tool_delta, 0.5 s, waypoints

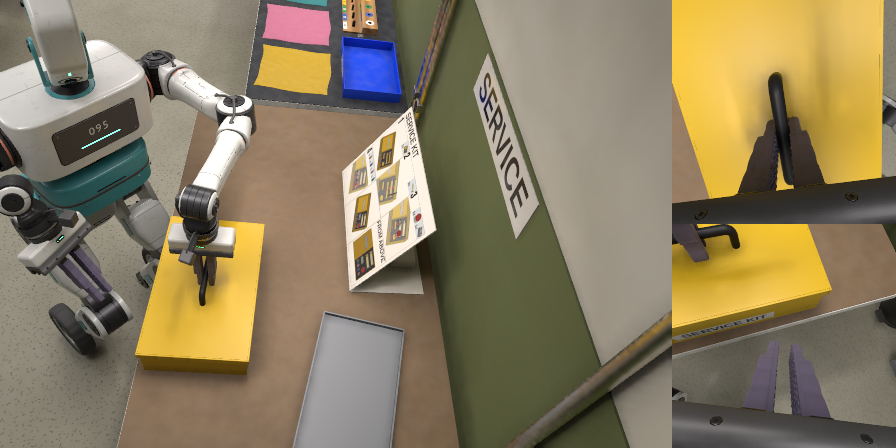R -360 992 586, 46 87 -20, -40 0 -92, 14. L -159 1036 664, 0 100 0, -100 0 0, 13. Base. Camera 1131, 10 77 63, 99 -13 0

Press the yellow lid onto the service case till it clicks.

R500499500 L500500507500500499487 B500500500
